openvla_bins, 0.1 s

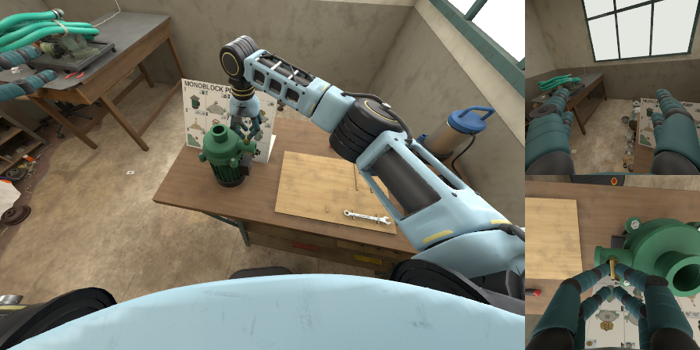R -50 -142 576, 0 54 84, -99 -12 8, 4, tips 18 -9 132, 19 10 131, -19 8 131, -19 -10 131. L -456 -192 295, -12 -80 59, 98 -2 18, 112, tips 19 66 131, 19 -66 131, -19 -66 131, -19 66 131. Base. Camera 675, 0 -53 -84

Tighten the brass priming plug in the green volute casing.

130 129 127 128 146 157 0 128 126 128 128 129 128 128 128 128 128 129 128 128 128 128 128 128 128 255 128 128 128 128 128 128 128 128 128 128 128 128 128 128 128
